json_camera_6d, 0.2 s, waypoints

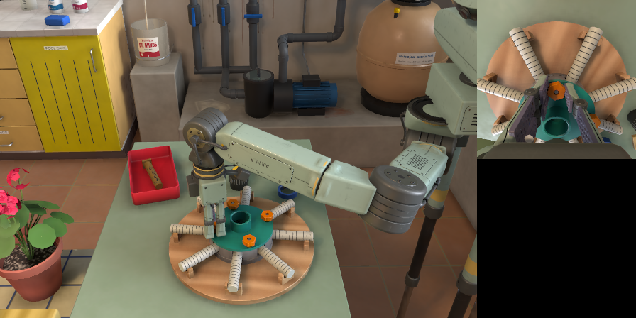R -57 146 1012, 2 83 56, -27 -54 80, 26. Base. Camera 775, -2 -83 -56
{"arm": {"position": [-0.057, 0.146, 1.012], "rotation": [-0.962, 0.170, -0.212, -0.271, -0.536, 0.800], "gripper": 0.026}, "base": [0.000, 0.000, 0.000]}

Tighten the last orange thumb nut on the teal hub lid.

{"arm": {"position": [-0.057, 0.146, 1.012], "rotation": [-0.967, 0.161, -0.199, -0.255, -0.539, 0.803], "gripper": 0.041}, "base": [0.000, 0.000, 0.000]}
